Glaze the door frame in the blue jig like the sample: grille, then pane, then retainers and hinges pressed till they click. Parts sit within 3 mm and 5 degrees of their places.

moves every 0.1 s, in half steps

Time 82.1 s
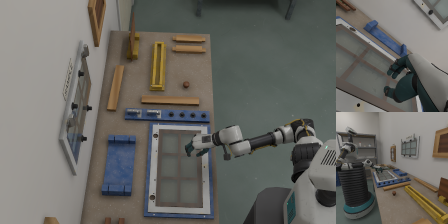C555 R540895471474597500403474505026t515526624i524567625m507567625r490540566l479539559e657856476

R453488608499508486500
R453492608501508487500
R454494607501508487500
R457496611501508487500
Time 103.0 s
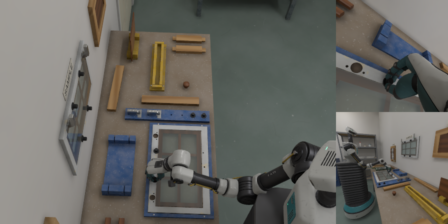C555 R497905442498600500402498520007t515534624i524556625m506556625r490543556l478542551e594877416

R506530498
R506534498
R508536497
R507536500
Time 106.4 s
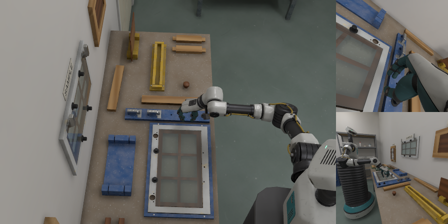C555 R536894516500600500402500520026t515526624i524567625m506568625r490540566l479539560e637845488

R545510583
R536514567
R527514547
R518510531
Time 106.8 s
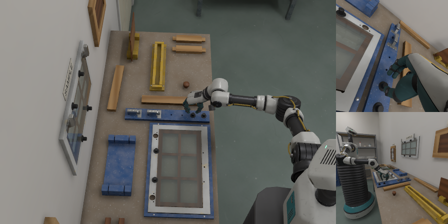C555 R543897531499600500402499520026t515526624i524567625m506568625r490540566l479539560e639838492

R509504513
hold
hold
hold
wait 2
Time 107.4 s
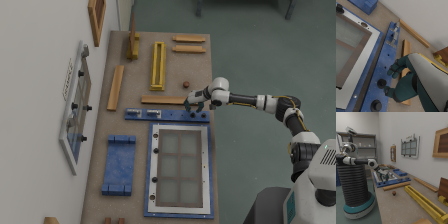C555 R544898533499600500402500520026t515526624i524567625m506568625r490540566l479539560e639838492

R503504493
R503512490
R503522490
R502524496t500504500i500496500m500496500
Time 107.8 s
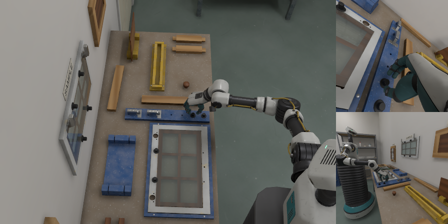C555 R544901532500600500402500520026t515526624i524567625m506568625r490540566l479539560e639839491

R500522497
R500516497t500504500i500496500m500496500
R500508497t500504500i500496500m500496500
Rt500504500i500496500m500496500
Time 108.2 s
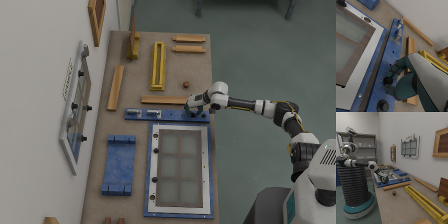C555 R544905532500600500402500520015t515532624i524562625m506562625r490540566l479539560e638843489

Rt500504500i500496500m500496500
Rt500504500i500495500m500496500
Rt500504500i500495500m500496500
Rt499500500i500499500m500499500
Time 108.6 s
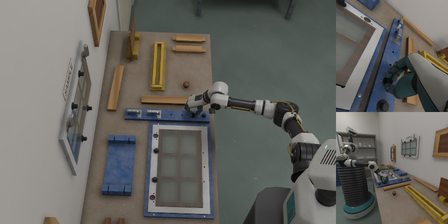C555 R544905532499600500402499520010t515533625i524558626m506559626r490540566l479539560e638843489

Rt500507498i499498499m500498499r500500499l500500499
Rt501515495i499495498m500495497r500500497l501500497
R500492497t502520493i498492497m499492496
R502486496t502518493r500500497
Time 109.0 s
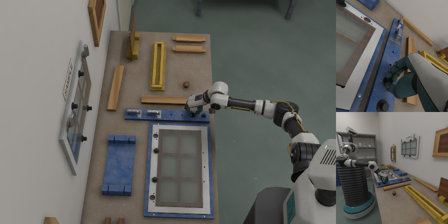C555 R544904532500600500402500520007t515536624i524558625m506559625r490540563l479539557e638843489

R501478494i498490497m499491496r500500497l501500497
R495470486500498500500i498490496
R484460472500492500500t502516494r500500497
R474454450500484500500r500500497l500500498
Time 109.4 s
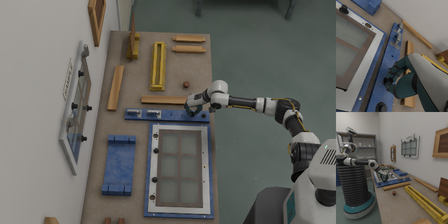C555 R542899529500600500401500517007t515536624i523558625m505558625r491540560l480539554e638840490

R466454426500478500500
R466464406500472500500
R473478391500468500500r499501498l500501499
R482488382500464500500
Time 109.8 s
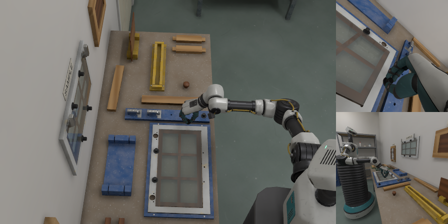C555 R536894511500600500400500499007t515536624i523558625m505558625r490540558l479539553e638841490

R486496379500464500500
R492496380500464500500t501517494r500501499l500501499
R495498380499464498500
R503496382499464498500
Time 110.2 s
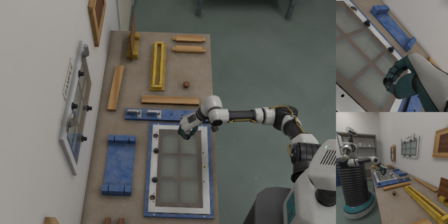C555 R535894489500600500403500475007t515536624i523558625m505558625r490541557l478541552e638847487

R515498381500464500500r500502499l500501499
R526498382500466500500
R533498385500466500500
R535498385499466498500
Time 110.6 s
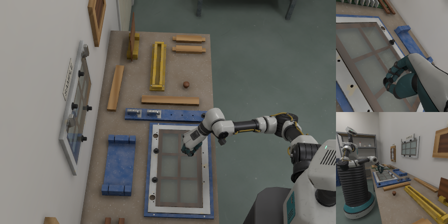C555 R539894468500600501411500454007t515536624i523558625m505558625r490542556l478542551e639854482

R535498388499466498500
R537502394497468500500
R539506407500474500500
R542512425500478500500
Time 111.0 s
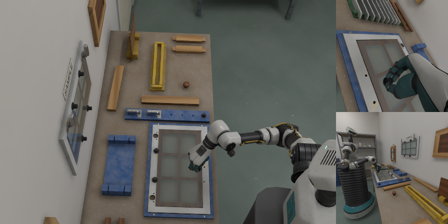C555 R547895449500600501421500438007t515536624i523558625m505558625r490543556l478542551e641863474

R541514438499482498500
R534514455499486498500
R525510467500490500500
R515506479
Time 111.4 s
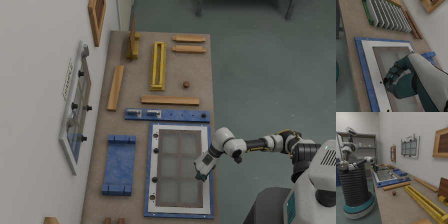C555 R553897441500600501427500432007t515536624i523558625m505558625r490543556l478542551e645868468

R506502488500498500500
hold
R499498498
hold
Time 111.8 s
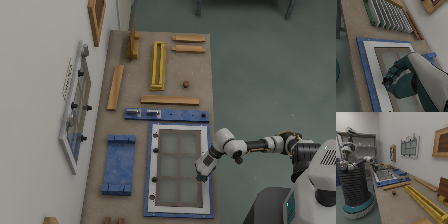C555 R553898441500600500427500431007t515536624i523558625m505558625r490543556l478542551e646868467

hold
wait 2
R498498497
hold
hold
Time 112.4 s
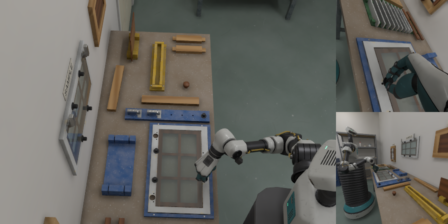C555 R553898441500600500427500431007t515536624i523558625m505558625r490543556l478542551e646869467

R498498497
hold
hold
R500506497
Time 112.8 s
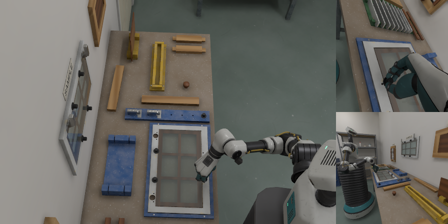C555 R553898441500600500427500431007t515536624i523558625m505558625r490543556l478542551e645869466

R502512499
R503518498
R500518497
R499516496
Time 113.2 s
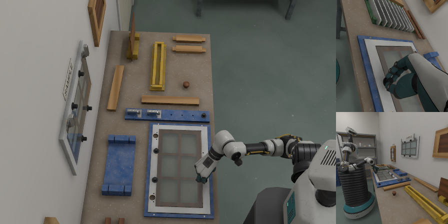C555 R553901441500600500427500431007t515536624i523558625m505558625r490543556l478542551e646871464

R499512498
R499508498
R500508497
R500508497
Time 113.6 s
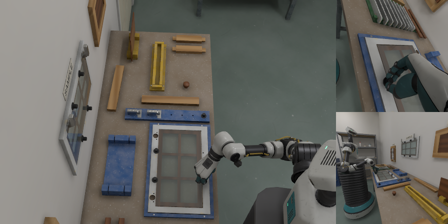C555 R553904440500600500427500431007t515536624i523558625m505558625r490543556l478542551e646872462

hold
R499502498
hold
hold
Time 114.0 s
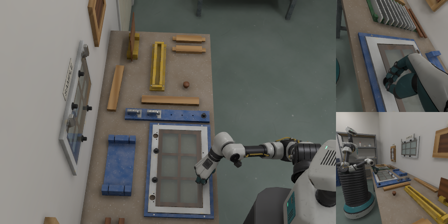C555 R553904440500600500427500431007t515536624i523558625m505558625r490543556l478542551e647873461

hold
R499500498
R500506497
R500512497
R502516496
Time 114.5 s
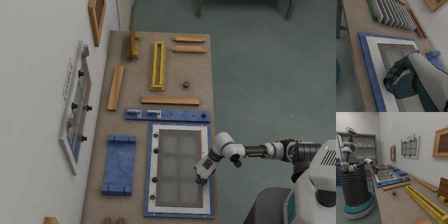C555 R553905440499600500427500431007t515536624i523557625m505558624r490543556l478542551e647873461

R503522498
R503524498
R504528499
R504528499
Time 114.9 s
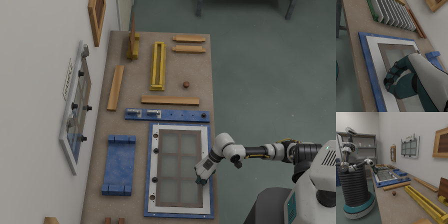C555 R553905440498600500427499431007t514535624i523556624m505557624r490543556l478542551e647873460

R504528499
hold
hold
R503524500t503517494i500494498m501494498
R503520500t502514496i500496499m501496499
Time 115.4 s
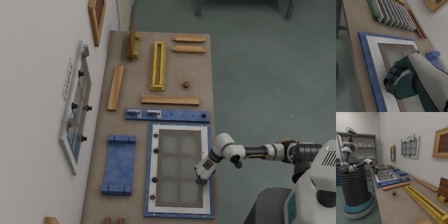C555 R553906440498600500427499431007t514534624i523556624m505557624r490543556l478542551e647873460

R503514500t502511497i500497500m501497500
R502508499t501508498i499498500m500498500
R502502499t500503500i500499500m500499500
R502496499t500499500i500501500m500501500
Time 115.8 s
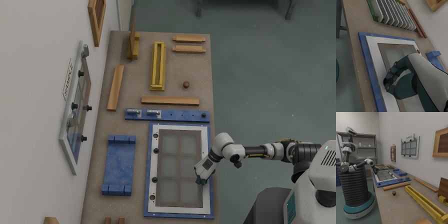C555 R553905440499600500427500431009t515533624i524557625m506558624r490543556l478542551e647873460

R502492499t500497500i500503500m500503500
R499488498t500495499i500504499m500505499
R498478501t500493500i500508500m500508500r500500503l500499504
R497468507500498500500t500495500i500508500m500507500r500499504l500499503
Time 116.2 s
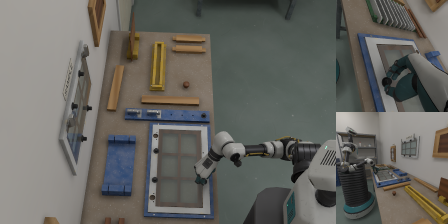C555 R553903441500600500427500431021t515528624i524563624m506565624r490542557l478541553e646872462

R492460526500492500500i500506501m500505501r500498507l501498506
R485456548500488500500m500501501r500499504l500500503
R480460578500486500500r500500504l500500503
R483468599500486500500r500500502l500500502
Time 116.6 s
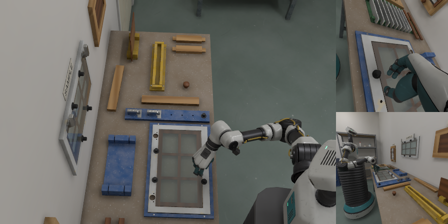C555 R551896451500600500433500426026t515526624i524567625m506567625r490541563l478540557e644858478

R486480614500488500500r500500502
R488488617500490500500r500500502
R491494617500492500500r500500502l501500501
R494496618500492500500r500499501
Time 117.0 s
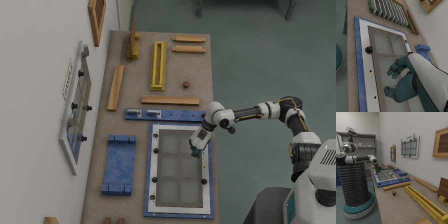C555 R549894474500600500438500422026t515526624i524567625m506567625r490541566l479540559e641838491

R501498620r500499501
R504498618l500499501
R511496621500502500500
R517496619500506500500
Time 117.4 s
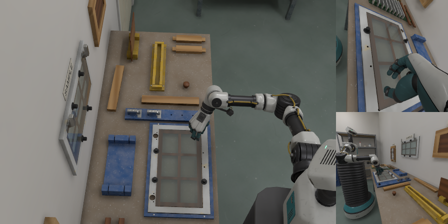C555 R549894493500600500439500421026t515526624i524567625m506567625r490540566l479539559e637835493

R520496619502508499500
R520498616502508499500
R521502608502510499500
R523506597502512499500
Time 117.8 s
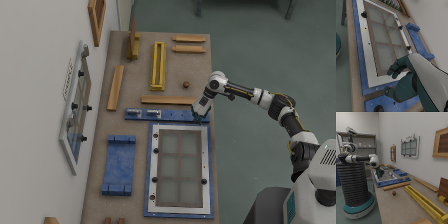C555 R553894518500600500434500425026t515526624i524567625m506567625r490540566l479539560e632836492

R526512580502512499500
R525516566503512500500
R521514546503512500500
R517508530
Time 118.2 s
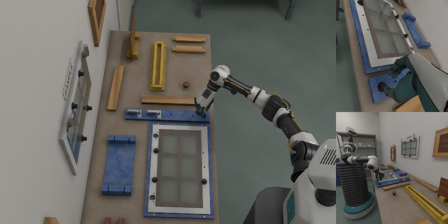C555 R557897530500600500428500431026t515526624i524567625m506567625r490540566l479539560e626838491

R508502511500504500500
hold
hold
hold
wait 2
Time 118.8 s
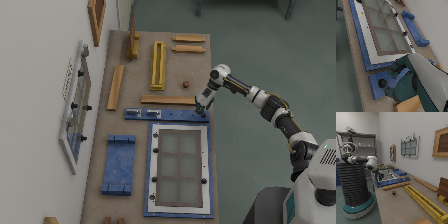C555 R558898532500600500427500431026t515526624i524567625m506567625r490540566l479539560e624838491

R504494495
hold
R505492496
hold
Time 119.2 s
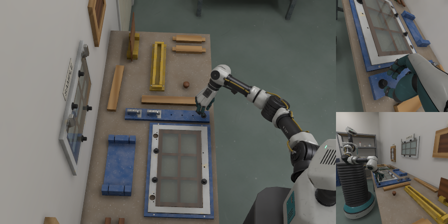C555 R558898531500600500427500431026t515526624i524567625m506567625r490540566l479539560e625837491

hold
hold
R500508497
R499518496
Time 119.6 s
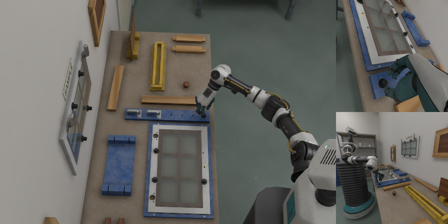C555 R558899532500600500427500431026t515526624i524567625m506567625r490540566l479539560e625837491

R499526496
R502526496t500504500i500496500m500495500
R502522496
R501516494t500504500i500495500m500495500
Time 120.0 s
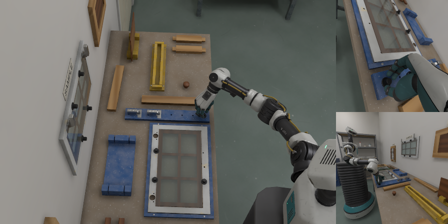C555 R558904532500600500427500431019t515529624i524564625m506563625r490540566l479539560e622840489

R502506496t500504500i500495500m500495500
R502502496i500495500m500495500
Rt500503500i500495500m500495500
Rt500504500i500495500m500495500
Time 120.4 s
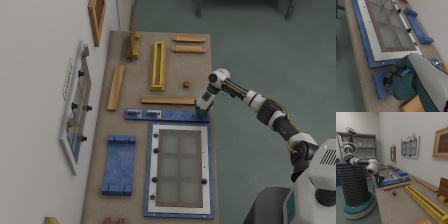C555 R558905532500600500427500431011t515532624i524559625m506558626r490540566l479539560e621841489

Rt500499500i500495500m500499500
Rt501506498i499498499m500497498r500500499l500500499
Rt502513496i498495498m500495497r500500497l501500498
R504494495t502517494i498494497m500493496l501500497
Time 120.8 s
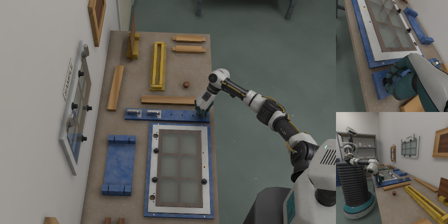C555 R558905532500600500427500431008t515533624i523557626m506556625r490540565l479539558e621841489

R502490496t501512497i499495498m500495498r500500497
R502484496t501513496i499493497m499494497r500500497l501500497
R503476493r500500497
R503466483500494500500r500500497l501501498
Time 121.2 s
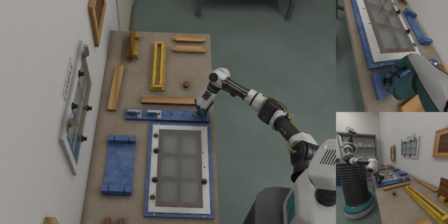C555 R558903531500600500428500431008t515534624i524557625m506556625r491540561l480539555e622840490

R501456467502486499500t501513496r500500497l500500498
R497452445500476500500t501514496l500500498
R497454421500466500500r499501497l500500498
R498466405500462500500t501515495i498492497m500493497
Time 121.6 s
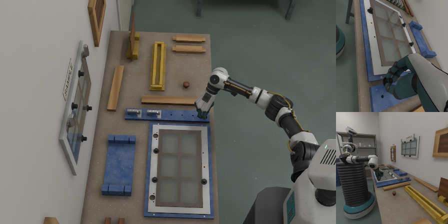C555 R557895521500600501440501420007t515534624i524558625m506556625r490540558l479539553e629837492

R495478395500460500500t501516494i498491497m500492497l500501499
R495490390498464501500t501517494i498490497r500501499l500501499
R494494386498470501500
R494498386500480500500i498490496r500501499l500501499
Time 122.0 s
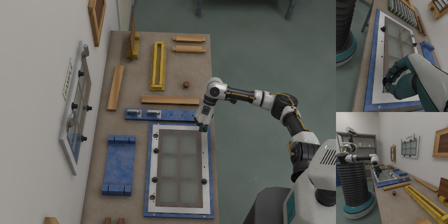C555 R556894501500600501459501409007t515535624i524558626m506556625r490541557l479540552e634835493

R494502386499486498500
R495508398
R495514412r500502499l500501500
R496516434
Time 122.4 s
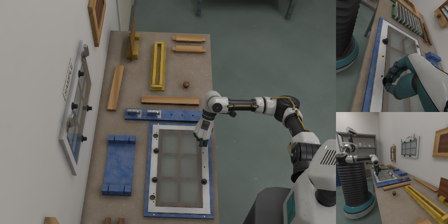C555 R555896483501600500463501407007t515535624i524558625m506556625r490542556l478541551e637837492

R499514454
R498506474
hold
hold
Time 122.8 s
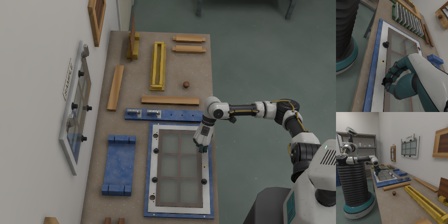C555 R554897478501600500463500407007t515535624i524558625m506556625r490543556l478542551e638841490

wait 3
R500498500
R498500501
hold
hold
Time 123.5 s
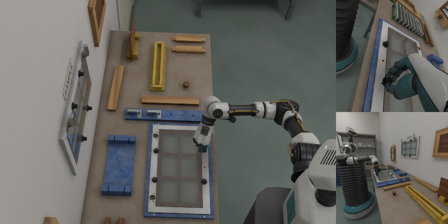C555 R554898479501600500463500407007t515535624i524558625m506556625r490543556l478542551e638842490

hold
R499504496
R498514494
R499520496
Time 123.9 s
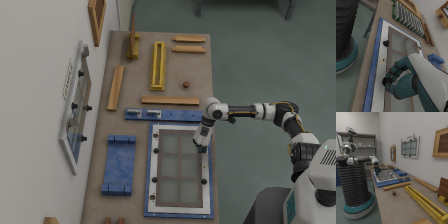C555 R554900478501600500463500407007t515535624i524558625m506556625r490543556l478542551e637843489

R500518497
R500514497
R500510497
R500508497
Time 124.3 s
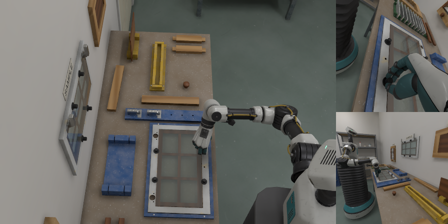C555 R554903478501600500463500407007t515535624i524558625m506556625r490543556l478542551e637847487

R502508499
R500506500
R500504500
hold
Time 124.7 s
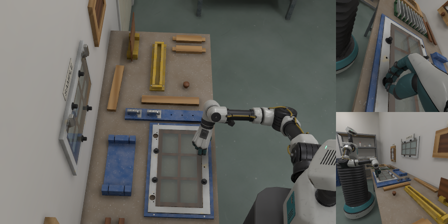C555 R554904478501600500463500407007t515535624i524558625m506556625r490543556l478542551e637848486

hold
hold
R500500497
R500506497
R502510496
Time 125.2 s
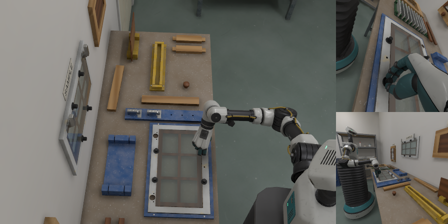C555 R554905478500600500463500407007t515535624i523557625m506556625r490543556l478542551e637849486

R503514498
R503520498
R503522498500500500500
R503524498
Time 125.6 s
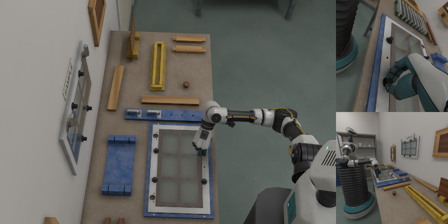C555 R554905478499600500463500407007t514533624i523556624m506555624r490543556l478542551e637849485

R504526499
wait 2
R503524500t502516494i499494498m500494497
R503522500t502513496i499495499m500496498
R503516500t502511497i500497499m500497498
R503510500t501509498i500498500m500498499
